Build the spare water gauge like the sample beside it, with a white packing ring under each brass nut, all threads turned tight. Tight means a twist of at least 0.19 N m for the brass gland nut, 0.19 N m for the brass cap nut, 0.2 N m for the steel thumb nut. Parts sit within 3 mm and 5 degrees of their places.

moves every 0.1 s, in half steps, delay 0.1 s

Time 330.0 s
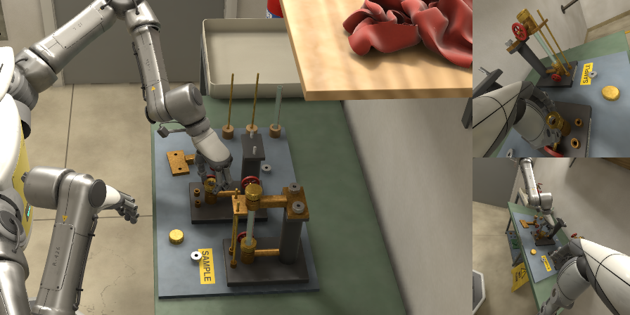C543 R445790508500600500570500571104t509490633i525612635m507613635r489613631e425786418 L501840593500600501428499570030t515473634i526427636m507426635r489453560e440755680

L501496502500550500500t501488497e512520500
L500498500500556500500t501488497
L498498501500560500500t501487497
L497496502500544500500
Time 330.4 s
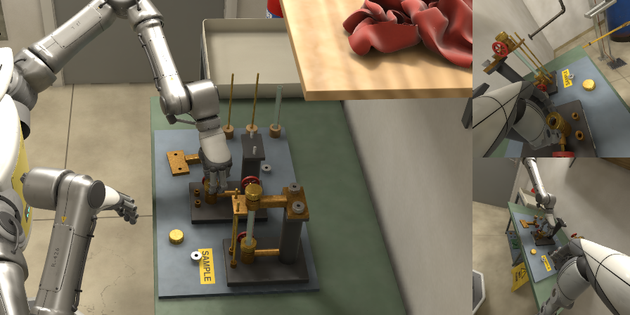C543 R445790507500600500570500571104t509490633i525612635m507613635r489613631e425786418 L502840593501600500463500593030t515474634i526427636m507427635r489453560e441756679

L497496502500520500500
hold
hold
hold
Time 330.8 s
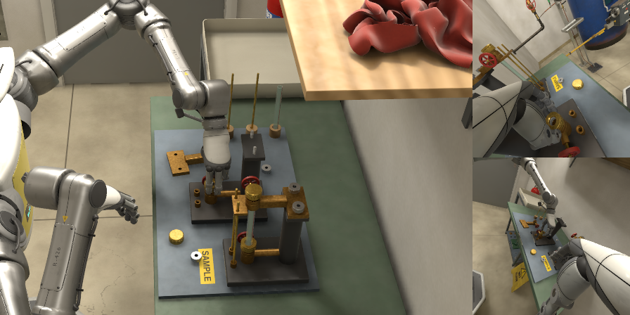C543 R445790508500600500570500571104t509490633i525612635m507613635r489613631e425786418 L502840593501600500482500598030t515473634i526427636m507427635r489453560e443764681

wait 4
Lt501491499i499505499m500503499
Lt500498500i500501500m500501500
L497496502t500501500i500499500m500499500
hold
Lt500501500i500499500m500499500
Li500499500m500499500
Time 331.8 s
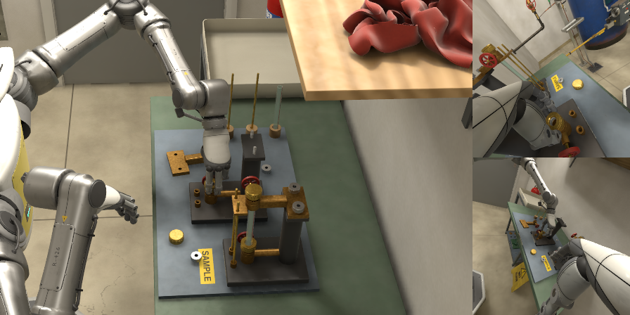C543 R445790508500600500570500571104t509490633i525612635m507613635r489613631e425786418 L501840593501600500482500598034t514475634i527426636m507425635r489453560e443764681

Lt499504500i500496500m500496500
Lt499506500i499492500m500493500r500502504
Lt499505500r500501506
Lt500502500m500497500r500501506
Li500500499r500501506
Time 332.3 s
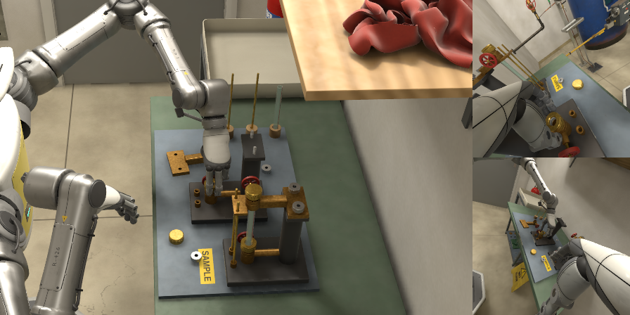C543 R445790508500600500570500571104t509490633i525612635m507613635r489613631e425786418 L501840593501600500482500598045t513480634i526419636m507419636r489455564e443764681

Lr500502505
L498494501
L498484501
L497474502r500500501
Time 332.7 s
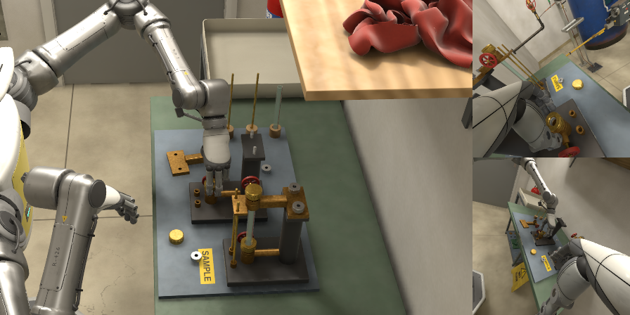C543 R445790508500600500570500571104t509490633i525612635m507613635r489613631e425786418 L501840593501600500482500598046t513480634i526419635m507418636r489456570e443764681

L497470502
L498472501
L498484501
hold
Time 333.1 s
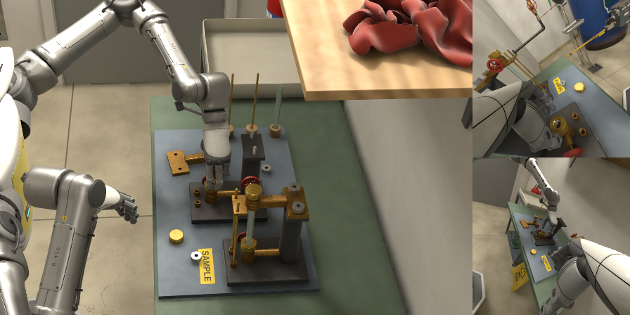C543 R445790508500600500570500571104t509490633i525612635m507613635r489613631e425786418 L501834593501600500482500598046t513480634i526419635m507418636r489456571e442762681

hold
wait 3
L498500501
hold
hold
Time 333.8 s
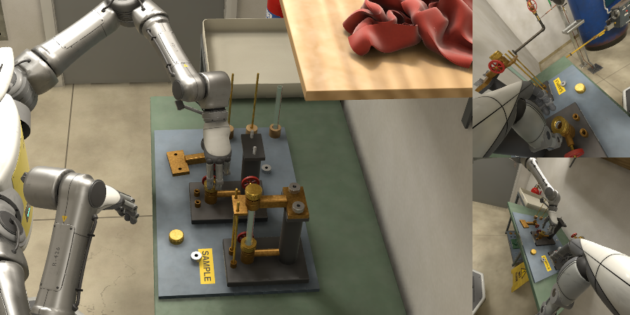C543 R445790508500600500570500571104t509490633i525612635m507613635r489613631e425786418 L502834593501600500482500598046t513480634i526419635m507418636r489456571e442762681

L497482502t500499500m500501500
L498464504t501495500i500504500m500505500
L500438507i500505500m500505500e490478499
L504418511t501495500m500505500e486468496
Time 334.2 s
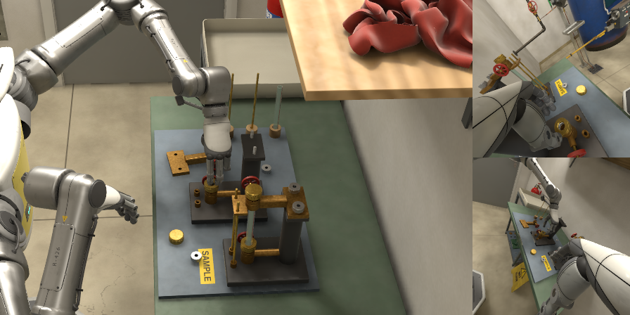C543 R445790508500600500570500571104t509490633i525612635m507613635r489613631e425786418 L502829593501600500482500598041t514478634i526421635m507421636r489456571e441760681

L512404525500496500500t501496500i500505500m500504500e486470499
L523402540501492502500t501491498i499504499m500505498r500500499e483476503
L534412559499490503500t500499500i500501500m500501500r500501500e486484503
L545430574500488500500t500498500i500501500m500502500r500501500e490492506
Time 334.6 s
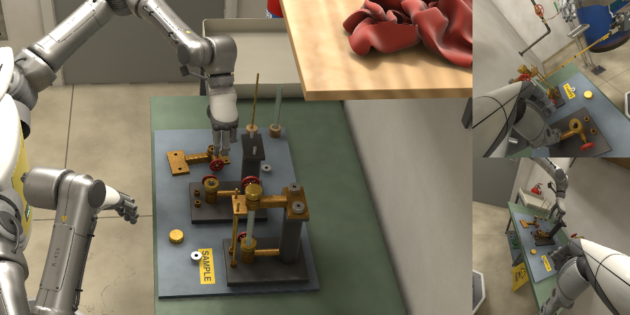C543 R445790507500600500570500571104t509490633i525612635m507613635r489613631e425786418 L506808600500600500478500598028t515471633i525427635m507427635r489456571e437754682

L551452586500486500500t500489497i499506499m500506498r500500498e495502507
L555472593500484500500t500501500i500500501m501500500r500499500e501510506
L558488598500484500500i500499501m500498501e505514504
L558496598502484499500
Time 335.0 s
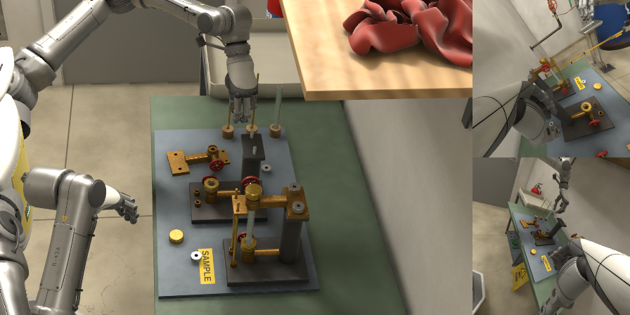C543 R445790508500600500570500571104t509490633i525612635m507613635r489613631e425786418 L519799622500600499466501594026t515469633i525427636m507428635r489456571e435754684

L558500598502482499500r500500501
L560502597502482499500
L560502597502482499500e528518480
L559502595502484499500e533516469
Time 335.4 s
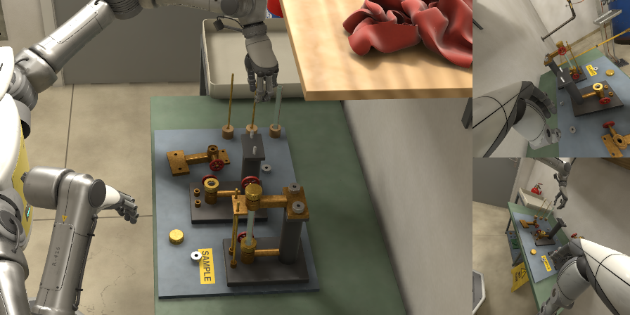C543 R445790508500600500571500571104t509490633i525612635m507613635r489613631e425786418 L531799640500600499456501590029t515472634i525427636m507427636r489456571e437758684

L559500595502484499500
L558506593502484499500
L547528577502486499500
L535546556503488498500
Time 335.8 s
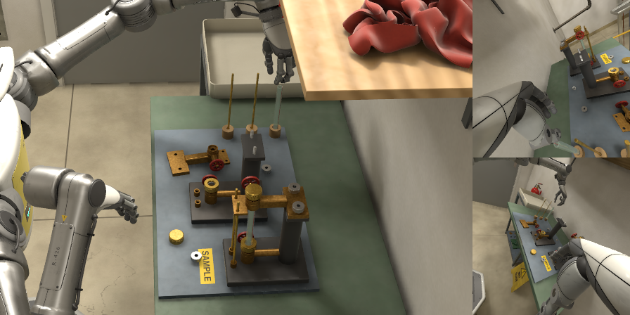C543 R445790508500600500571500571104t509490633i525612635m507613635r489613631e425786418 L544801661500600499445501584029t515472634i525427636m507427636r489456572e446762676

L518546531
L504536511
L498518501502500499500
hold
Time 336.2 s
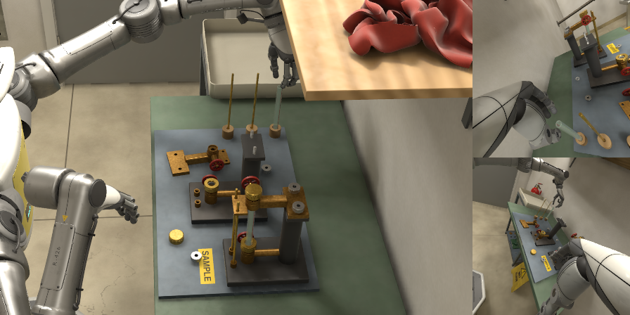C543 R445790508500600500570500571104t509490633i525612635m507613635r489613631e425786418 L547810667500600500442500582029t515472634i525427636m507427636r489456572e451768673

hold
L495500499
hold
hold
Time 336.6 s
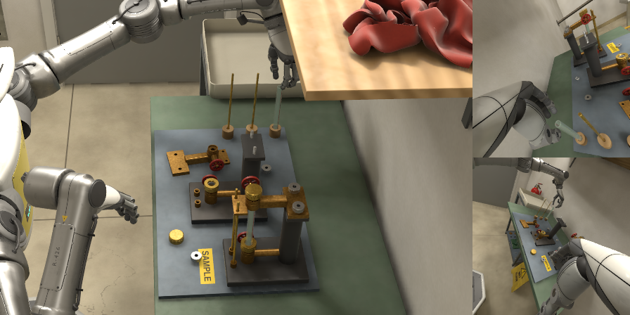C543 R445790508500600500570500571104t509490633i525612635m507613635r489613631e425786418 L547810667500600500442500582029t515472634i525427636m507427636r489456572e451769673

hold
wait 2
L495498499
hold
hold
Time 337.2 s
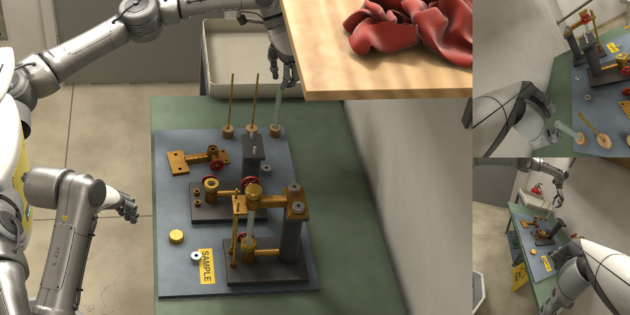C543 R445790508500600500570500571104t509490633i525612635m507613635r489613631e425786418 L547810667500600500442500582029t515472634i525427636m507427636r489456572e450769673

hold
L497512499
L499526498
L499532498e505512497
L497530499
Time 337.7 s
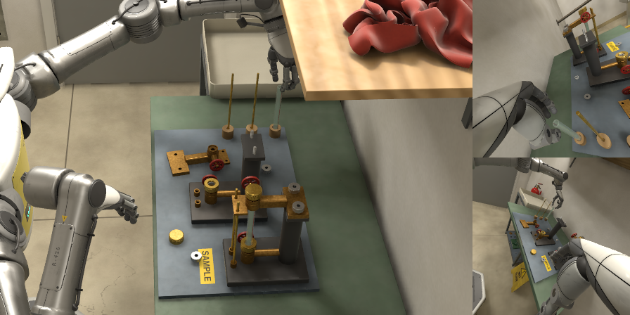C543 R445790508500600500570500571104t509490633i525612635m507613635r489613631e425786418 L548813666500600500442500582029t515472634i525427636m507427636r489456572e450770674

L496526500
L496522500
L496514500
hold
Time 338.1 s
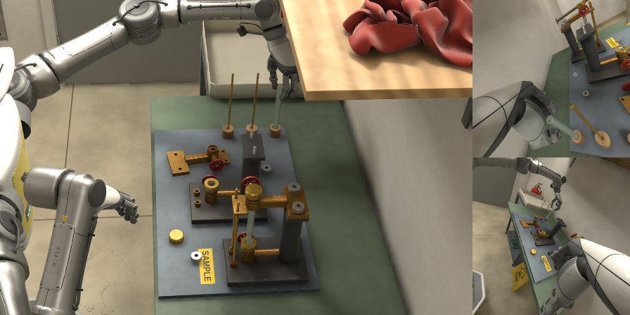C543 R445790508500600500570500571104t509490633i525612635m507613635r489613631e425786418 L548819666500600500442500582029t515472634i525427636m507427636r489456572e450772676

hold
hold
Lt500497501i500505500m500504500
Lt501496501i500506500m500506500
Lt501495500i500507499
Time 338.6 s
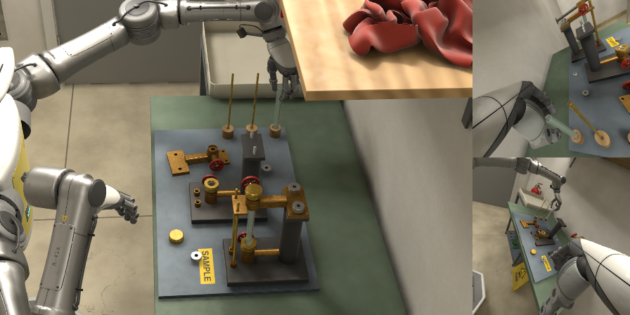C543 R445790508500600500570500571104t509490633i525612635m507613635r489613631e425786418 L548820666500600500442500582026t515471634i525429636m507429636r489456572e450772676

Lt501494500i500507500m500506500
Lt501494500i500506500m500506500
Li500505500m500506500
Lt501495500i500506500m500506500
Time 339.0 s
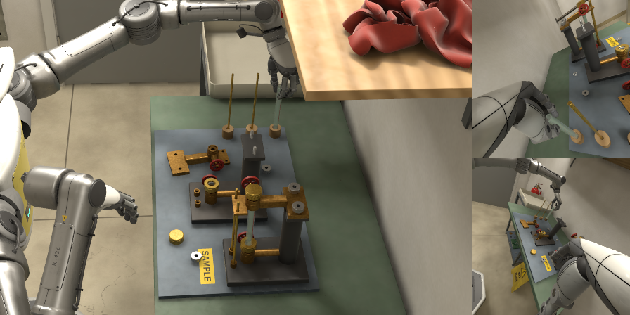C543 R445790508500600500570500571104t509490633i525612635m507613635r489613631e425786418 L548820666500600500442500582012t516465635i526437636m507436636r489456572e450772676

Lt500499500i500501500m500506500
Lt501495499i500502499m500502499
Lt501490497i499503498m500503497r500500498
Lt501488496i499504498r500500497
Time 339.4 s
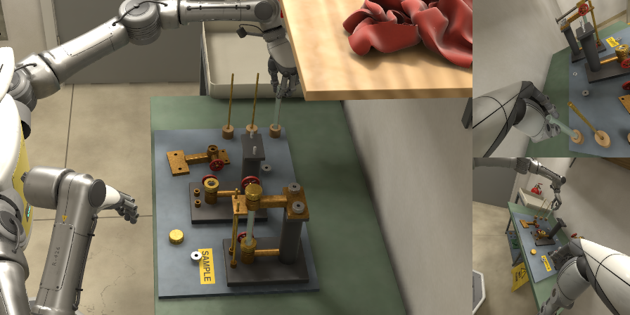C543 R445790508500600500570500571104t509490633i525612635m507613635r489613631e425786418 L548820666500600500442500582009t516464635i526439636m507439636r489456571e450772676

Lt501491497i499503499r500500497
Lt501493498i499504499r500500497
Lt500493498r500500497
Lt501493498r500500497
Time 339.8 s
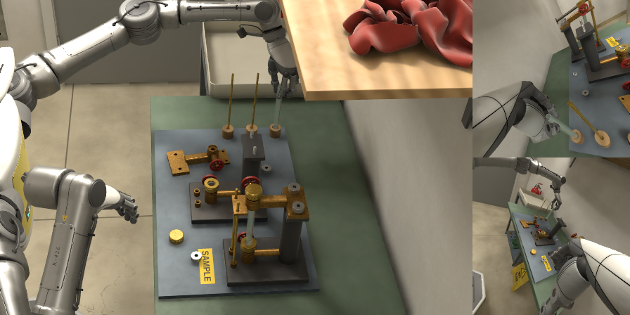C543 R445790508500600500570500571104t509490633i525612635m507613635r489613631e425786418 L548820666500600500442500582008t516463634i526439636m507438635r489456568e450772676

Lt501492498r500500497
Lt501492498r500499497
Lr499501500
hold
hold
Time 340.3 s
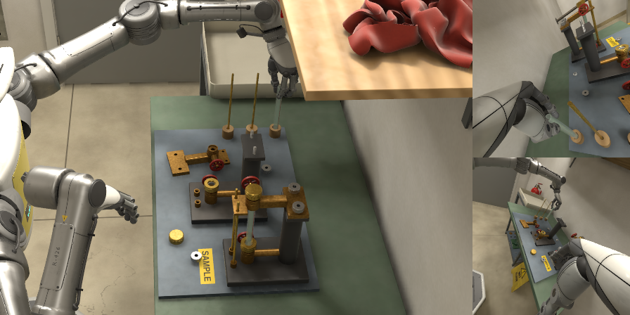C543 R445790508500600500570500571104t509490633i525612635m507613635r489613631e425786418 L548820666500600500442500582008t516463634i526439636m507438635r489457564e450772676

Lr500501501
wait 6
L496488500
L496476500
L497460499
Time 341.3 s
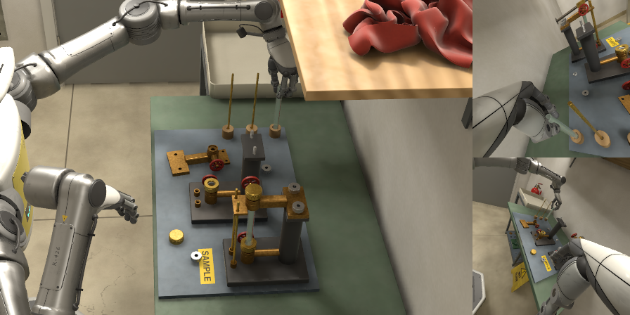C543 R445790508500600500570500571104t509490633i525612635m507613635r489613631e425786418 L548818666500600500442500582008t516463634i526439636m507438635r488458566e450772676

L494446494
L479444471
L459450445e460458535
L444460422e448454542
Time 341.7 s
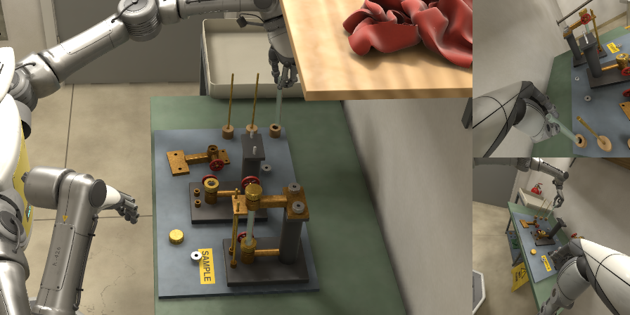C543 R445790508500600500570500571104t509490633i525612635m507613635r489613631e425786418 L546809664500600500442500582008t516463634i526439636m507438635r488458566e448767676

L434468404e449456536
L432472398e455460526
L432472398e464462514
L431472396e471462505
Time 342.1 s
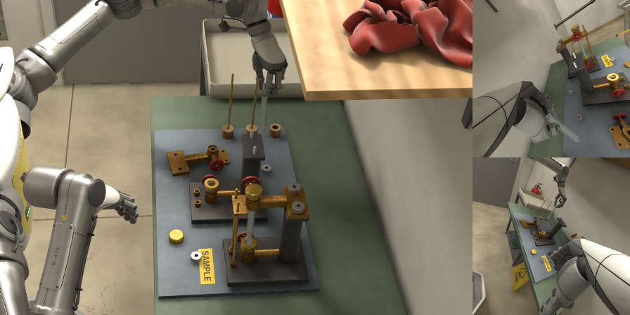C543 R445790508500600500570500571104t509490633i525612635m507613635r489613631e425786418 L534802644501600501442500581008t516463634i526439636m507438635r488458566e436757684

L432472398e478464499
L432472398e482464492
L432474398e487462485
L432472398e490462478
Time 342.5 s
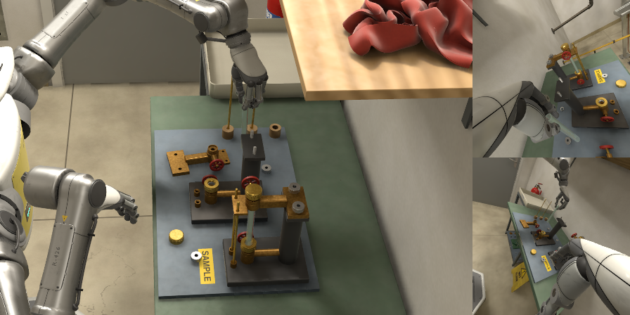C543 R445790508500600500570500571104t509490633i525612635m507613635r489613631e425786418 L520796621501600501442500581008t516463634i526439636m507438635r488458566e430748685

L434472402e492462474
L438482409e498466473
L445492421e501472474
L465512451e504488484
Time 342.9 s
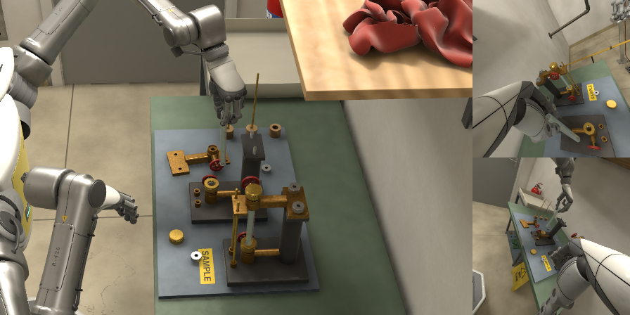C543 R445790507500600500570500571104t509490633i525612635m507613635r489613631e425786418 L506791600501600501442500582008t516463634i526439636m507438635r488458566e427739680

L485526481e508502493
L495520499
hold
hold
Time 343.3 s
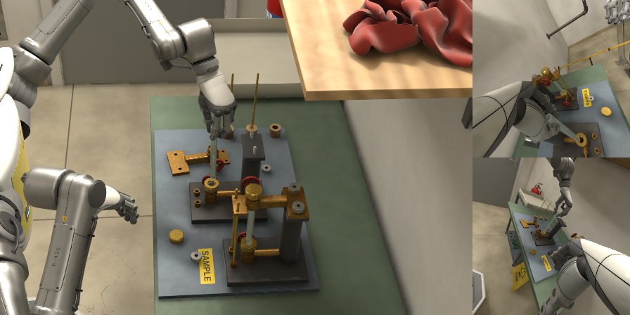C543 R445790508500600500570500571104t509490633i525612635m507613635r489613631e425786418 L502795592500600500442500582008t516463634i526439636m507438635r488458566e428737677

hold
hold
hold
L500498504
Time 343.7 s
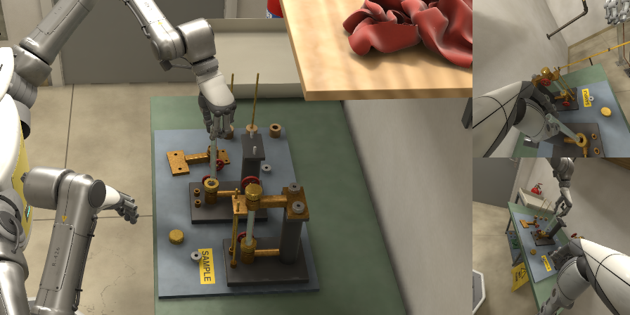C543 R445790507500600500570500571104t509490633i525612635m507613635r489613631e425786418 L502795592500600500442500582008t516463634i526439636m507438635r488458566e428737678

L500498504
hold
hold
L498506504497500502500
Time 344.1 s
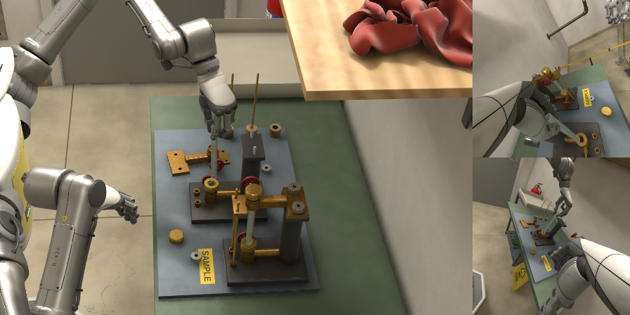C543 R445790508500600500570500571104t509490633i525612635m507613635r489613631e425786418 L502795593500600500442500582008t516463634i526439636m507438635r488458566e428737678

L496512505493500504500
L497516506495500503500
L498518504497500502500
L497516502
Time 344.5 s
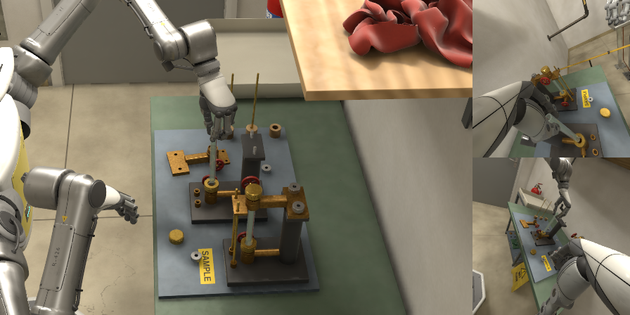C543 R445790508500600500570500571104t509490633i525612635m507613635r489613631e425786418 L502798593498600497442501582008t516463634i526439636m507438635r488458566e428740679

L497516502498500501500
L497516502
L497514502
L498514501
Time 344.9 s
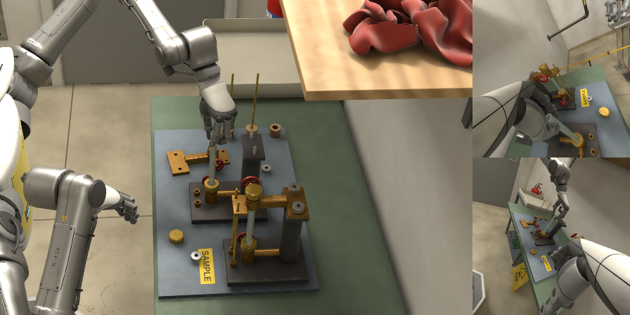C543 R445790507500600500570500571104t509490633i525612635m507613635r489613631e425786418 L502801593497600496442502581008t516463634i526439636m507438635r488458566e429741680

L498514501
L497514502
L497514502
L497512502e504500495
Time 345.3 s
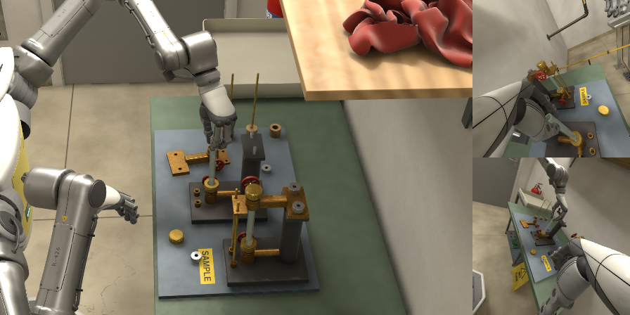C543 R445790508500600500570500571104t509490633i525612635m507613635r489613631e425786418 L502805593497600496442502582008t516463634i526439636m507438635r488458566e430743680

L498512501
hold
hold
hold
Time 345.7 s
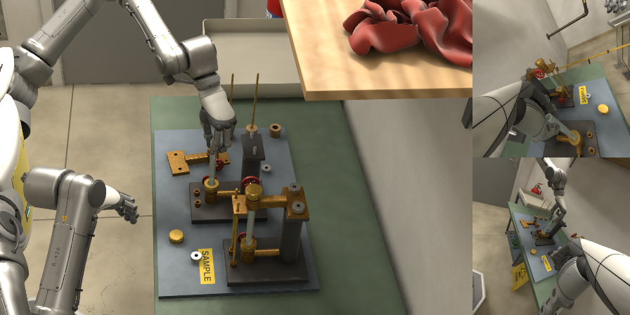C543 R445790508500600500570500571104t509490633i525612635m507613635r489613631e425786418 L502807593497600496442502582008t516463634i526439636m507438635r488458566e430742680

Lt501494499i499503499m500503499r500501501
L497500502t500498500i500501500m500501500r500501500
Lt500501500i500499500m500499500r500499500
Lr500499499
Li500499500m500499500
Lt500501500i500499500m500499500
Lt500503500i500497500m500496500
Lt499507500i500492500m500492500r500500502
Lt499509500i500489500m500490500r501499504
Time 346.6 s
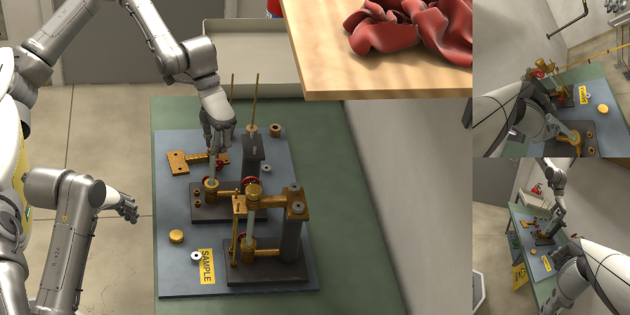C543 R445790508500600500570500571104t509490633i525612635m507613635r489613631e425786418 L502808593497600496442502582013t516465635i526436636m507436635r488458565e430742680

Lm500492500r501499505
Lt500503500
hold
Lr500500501
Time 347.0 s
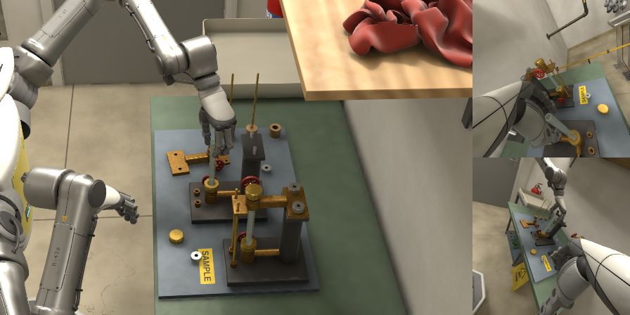C543 R445790508500600500570500571104t509490633i525612635m507613635r489613631e425786418 L502808593497600496442502582032t515474635i526426636m507425635r489457571e430742680

hold
L497496502
L497488502
L497478502
L498468501
L498460501
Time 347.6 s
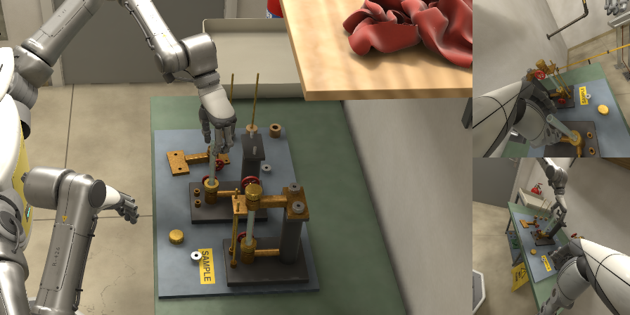C543 R445790508500600500570500571104t509490633i525612635m507613635r489613631e425786418 L502805593497600496442502582032t515473635i526426636m507425635r489457571e430742680

L497462502
L497472502
L498484501
hold
